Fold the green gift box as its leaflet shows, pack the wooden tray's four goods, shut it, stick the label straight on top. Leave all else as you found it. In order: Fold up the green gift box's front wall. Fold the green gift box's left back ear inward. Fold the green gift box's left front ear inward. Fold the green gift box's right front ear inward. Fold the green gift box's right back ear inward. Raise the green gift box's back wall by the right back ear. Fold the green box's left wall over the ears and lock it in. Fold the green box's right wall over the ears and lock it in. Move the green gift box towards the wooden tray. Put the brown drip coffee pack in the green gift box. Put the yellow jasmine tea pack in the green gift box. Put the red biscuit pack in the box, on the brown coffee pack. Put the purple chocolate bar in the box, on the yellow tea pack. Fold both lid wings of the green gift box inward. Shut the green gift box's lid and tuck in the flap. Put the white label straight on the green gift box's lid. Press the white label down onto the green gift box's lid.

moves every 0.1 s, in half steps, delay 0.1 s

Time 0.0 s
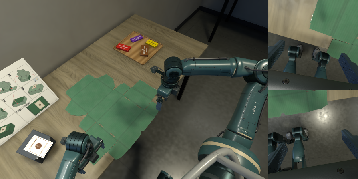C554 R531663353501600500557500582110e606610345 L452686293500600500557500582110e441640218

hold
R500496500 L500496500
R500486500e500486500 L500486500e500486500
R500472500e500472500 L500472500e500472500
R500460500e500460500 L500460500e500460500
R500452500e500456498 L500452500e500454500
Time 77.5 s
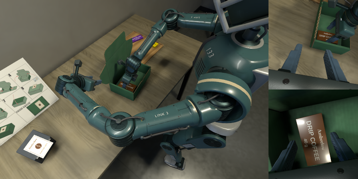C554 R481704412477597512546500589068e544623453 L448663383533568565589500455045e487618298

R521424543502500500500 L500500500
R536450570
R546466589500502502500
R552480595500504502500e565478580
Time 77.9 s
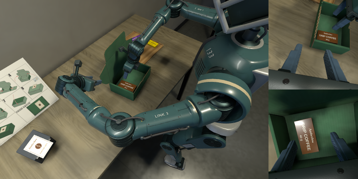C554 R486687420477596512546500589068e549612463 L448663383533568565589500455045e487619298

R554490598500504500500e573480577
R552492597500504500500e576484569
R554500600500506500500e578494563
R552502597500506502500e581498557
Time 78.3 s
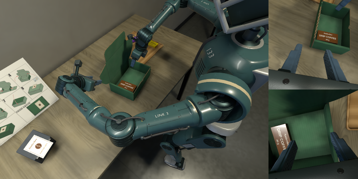C554 R497684440476596512548501588068e564608479 L448663383533568565589500455045e487619298

R552510597500506500500e583502551
R552514599502508500500e581504543
R548516599502508498500e576508535
R548520599502508498500e574510529
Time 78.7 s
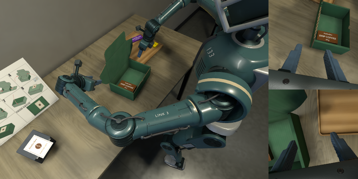C554 R508686461475596513552502585068e581608490 L448663383533568565589500455045e487618298

R544524599502508498500e567510522
R540526601502508498500e561512518
R536526600502506496500e553512513
R536530602502506496500e544510509
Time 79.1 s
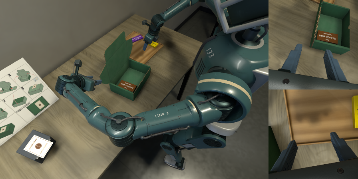C554 R518690481477596515557500582068e596610495 L448663383533568565589500455045e487618298

R532532602502506498500
R528528602500504498500
R526522592498504500500
R521516577
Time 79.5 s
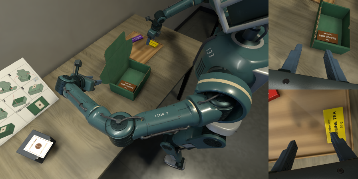C554 R525697503480597517560499580068e604613497 L448663383533568565589500455045e487618298

R513508545
R505502516500500500500
hold
hold
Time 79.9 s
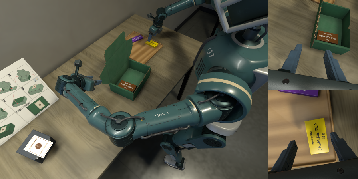C554 R528699513479597516561500579068e607615497 L448663383533568565589500455045e487618298

hold
hold
R498500498
R498502496
hold
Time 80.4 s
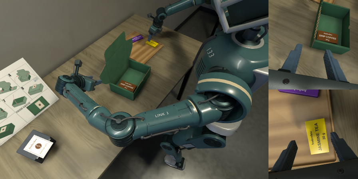C554 R528699513480597516561500579068e607615497 L448663383533568565589500455045e487618298

hold
hold
R502524504500504500497
R502548506500508500500e480510499
R502556504498508500500
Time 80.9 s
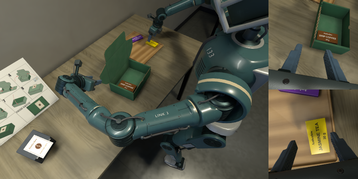C554 R528700513480597516562500579066e606615497 L448663383533568565589500455045e487618298

R500544504500506502500
R502538500
R502532500
R500520498
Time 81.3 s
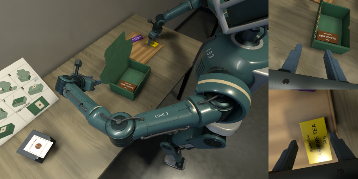C554 R529710514480597517565500576065e602619497 L448663383533568565589500455045e487619298

hold
hold
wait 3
R500498502
hold
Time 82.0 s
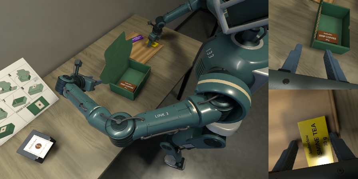C554 R529713514480596517565500576065e602620497 L448663383533568565589500455045e487619298

hold
hold
R500500500500500500497
hold
R500500500500500500496
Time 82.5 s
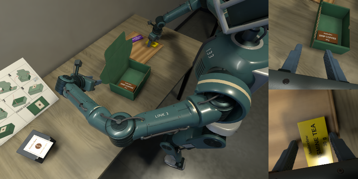C554 R529713514480596517565500576062e602620497 L448663383533568565589500455045e487619298

R500500500498500500497
hold
R500500502500500500497
hold
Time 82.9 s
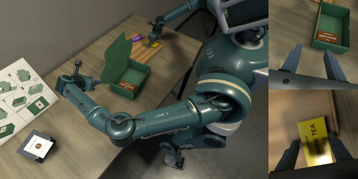C554 R529713514480597516565501576056e602620497 L448663383533568565589500455045e487619298

R500500500500500500497
hold
R500500500500500500497
hold
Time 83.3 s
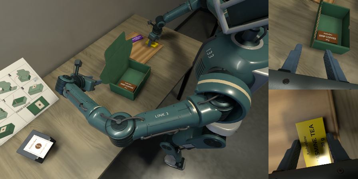C554 R529713514480597516565501576050e602620497 L448663383533568565589500455045e487619298

R500500500500500500497
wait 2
R500486500
R500460500
R497440488500498498500
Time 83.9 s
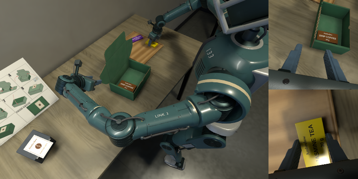C554 R529711514480597516565501576049e602619497 L448663383533568565589500455045e487619298

R490440465500494498500
R482452441500490498500
R475462418498488498500e482476497
R470466404498486500500
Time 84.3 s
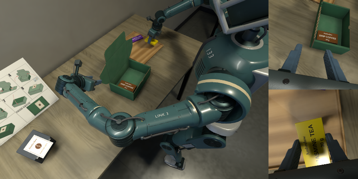C554 R526700505480597515561500579049e604615497 L448663383533568565589500455045e487619298

R470468400500488502500
R470470400500490504500
R468468402498490504500
R468468402498492502500e449484487
